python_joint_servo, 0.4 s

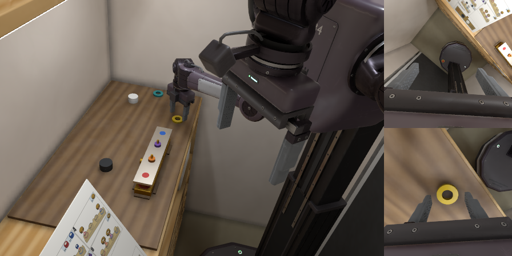R joints -4 -12 61 99 34 -85 58, 194 -502 47, 0 0 -100, -45 89 0, 62. L joints 166 47 -132 126 -83 48 164, 355 229 532, 0 0 -100, 19 -98 0, 110. Torso joints 936. Base. Camera 564 512 809, -31 -73 -61, -94 31 11
right.servo_j([-0.064, -0.211, 1.062, 1.725, 0.585, -1.492, 1.016])
right.gripper.move(0.062)
left.servo_j([2.896, 0.828, -2.306, 2.194, -1.443, 0.840, 2.861])
left.gripper.move(0.110)
torso.move(0.936)
base.move(0.000, 0.000, 0.000)

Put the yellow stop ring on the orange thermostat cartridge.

right.servo_j([-0.062, -0.207, 1.059, 1.717, 0.585, -1.489, 1.019])
left.servo_j([2.895, 0.827, -2.306, 2.193, -1.443, 0.840, 2.860])
